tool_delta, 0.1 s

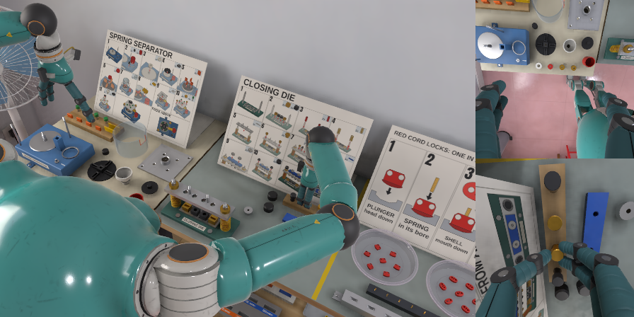R 230 945 796, 0 100 0, -49 0 -87, 8, tips 0 -12 145, 12 14 146, -12 12 147. L -416 666 852, 0 100 0, 87 0 -49, 126, tips 0 75 145, 12 -74 147, -12 -74 147. Base. Camera 1794, 2 70 71, 100 -3 0

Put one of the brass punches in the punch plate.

R500500494500500500492t500507497i500495498m500493498 B500500500
